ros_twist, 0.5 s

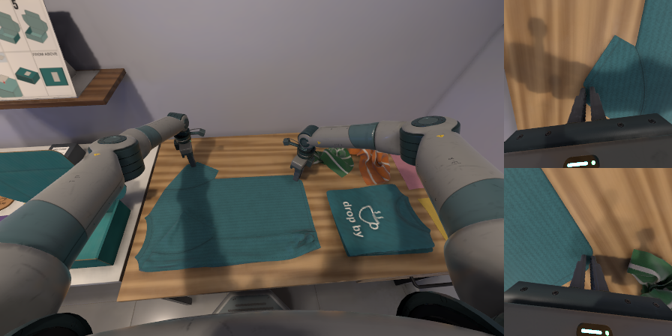R 662 -244 815, 1 1 -100, 76 -65 0, 11. L 772 260 815, 0 0 -100, -97 -24 0, 10. Base. Head -3 52. Camera 132 -4 1581, 61 -3 -79, -5 -100 0

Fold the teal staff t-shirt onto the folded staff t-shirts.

right_twist: {linear: {x: -0.007, y: 0.007, z: 0.000}, angular: {x: 0.00, y: -0.01, z: 0.00}}
right_gripper: {position: 0.001}
left_twist: {linear: {x: -0.010, y: -0.003, z: 0.000}, angular: {x: 0.00, y: 0.00, z: 0.00}}
left_gripper: {position: 0.000}
cmd_vel: {linear: {x: 0.000, y: 0.000}, angular: {z: 0.000}}
head: {pan: 0.00, tilt: 0.00}
